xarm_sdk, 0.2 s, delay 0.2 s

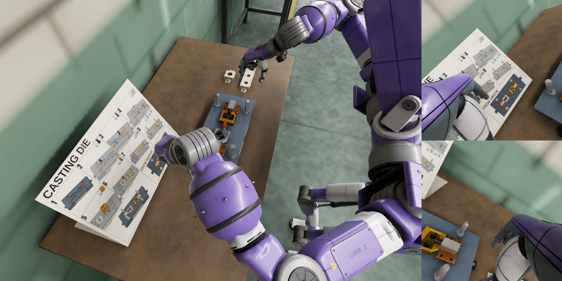R 496 -231 171, 0 0 -100, 98 -19 0, 38, tips 15 10 124, 15 84 125, 6 43 74, -10 40 66. L 612 202 193, 0 0 -100, -91 41 0, 71, tips 15 12 123, 15 -105 124, 6 -44 74, -10 -40 66. Base. Camera 409 494 792, 19 -54 -82, -95 -31 -2
right.set_servo_cartesian([496.1, -230.9, 171.0, -180.0, -0.3, 79.3])
right.set_gripper_position(340)
right.move_thumb(14.6, 10.1, 124.5)
right.move_index(15.1, 83.8, 125.4)
right.move_middle(5.7, 43.2, 73.7)
right.move_ring(-9.8, 40.1, 66.1)
left.set_servo_cartesian([611.8, 201.8, 192.9, 179.9, 0.2, -114.4])
left.set_gripper_position(632)
left.move_thumb(14.9, 11.9, 123.0)
left.move_index(14.8, -105.4, 123.8)
left.move_middle(6.3, -43.6, 74.3)
left.move_ring(-9.9, -40.3, 66.0)
base.move(0.0, 0.0, 0.0)

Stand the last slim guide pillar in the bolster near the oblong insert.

right.set_servo_cartesian([498.5, -246.7, 180.3, -180.2, 0.2, 79.3])
right.set_gripper_position(347)
right.move_thumb(14.8, 9.7, 124.4)
right.move_index(15.1, 83.7, 125.3)
right.move_middle(5.7, 43.2, 73.8)
right.move_ring(-9.8, 40.3, 65.7)
left.set_servo_cartesian([611.6, 202.0, 193.3, 179.9, 0.3, -114.3])
left.set_gripper_position(634)
left.move_thumb(15.0, 12.1, 122.9)
left.move_index(14.8, -105.5, 123.7)
left.move_middle(6.5, -43.1, 74.0)
left.move_ring(-9.9, -40.6, 66.3)
base.move(0.1, -0.1, 0.0)
